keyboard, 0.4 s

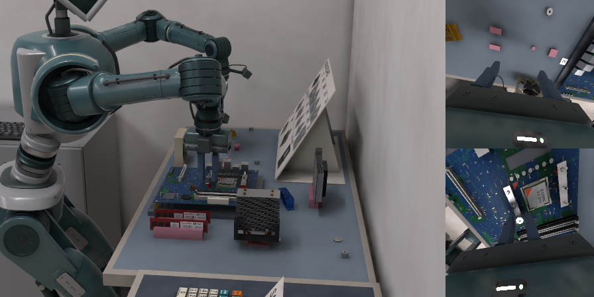R -35 645 1629, 0 100 0, 97 0 -24, 22. L -11 583 1941, 0 100 1, -10 1 -99, 80. Base. Camera 708, 0 33 94, 100 0 0

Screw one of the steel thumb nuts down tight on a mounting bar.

R> x14
